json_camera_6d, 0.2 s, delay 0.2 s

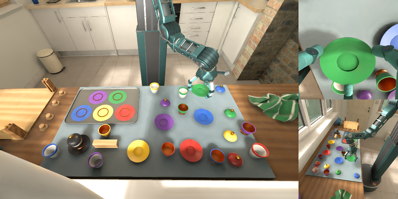R 287 -56 739, 4 66 75, -64 59 -49, 95, tips 0 -57 153, 47 27 153, -47 27 153. Base. Camera 628, -4 -66 -75
{"arm": {"position": [0.287, -0.056, 0.739], "rotation": [0.769, 0.460, -0.444, -0.638, 0.595, -0.489], "gripper": 0.095, "thumb": [0.000, -0.057, 0.153], "index": [0.047, 0.027, 0.153], "middle": [-0.047, 0.027, 0.153]}, "base": [0.000, 0.000, 0.000]}

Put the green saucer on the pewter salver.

{"arm": {"position": [0.206, -0.049, 0.728], "rotation": [0.544, 0.617, -0.569, -0.838, 0.428, -0.338], "gripper": 0.080, "thumb": [0.000, -0.050, 0.153], "index": [0.038, 0.022, 0.152], "middle": [-0.039, 0.022, 0.152]}, "base": [0.000, 0.000, 0.000]}
